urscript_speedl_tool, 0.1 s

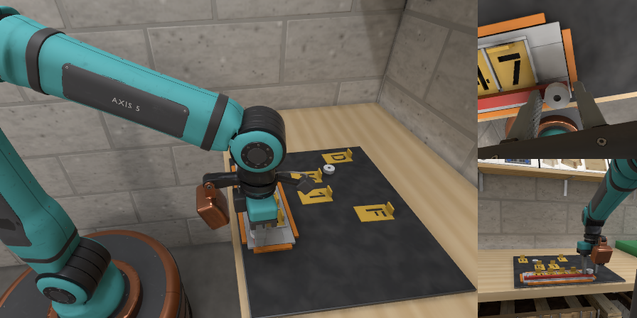R 23 461 366, 0 100 0, 15 0 -99, 40. Camera 507, -2 60 80, 100 3 0

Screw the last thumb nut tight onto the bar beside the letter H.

speedl(in_tool([-0.001, 0.000, -0.041, 0.00, 0.00, 0.00]), a=5)
rq_move(162)
